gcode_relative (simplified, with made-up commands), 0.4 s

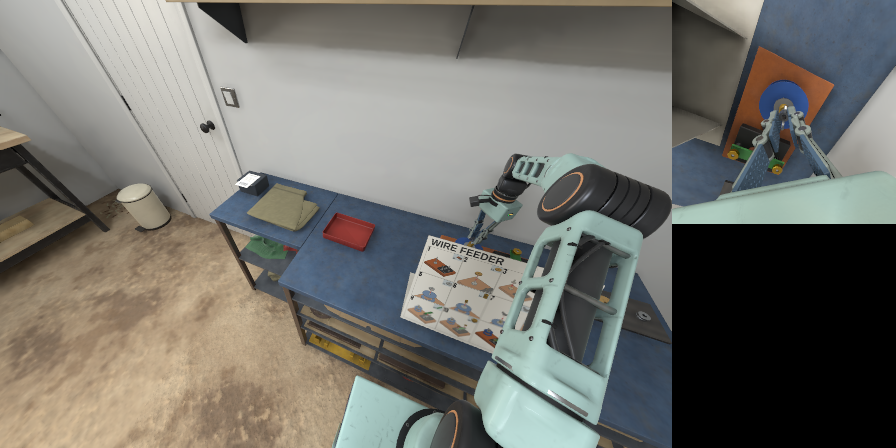R 675 -102 941, 0 0 -100, 78 62 0, 15. Base. Camera -5 165 1544, 65 26 -71, 37 -93 0

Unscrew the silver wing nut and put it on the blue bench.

G91 G1 X0.5 Y29.7 Z27.0 A0.0 B0.0 C-1.0 S0.0
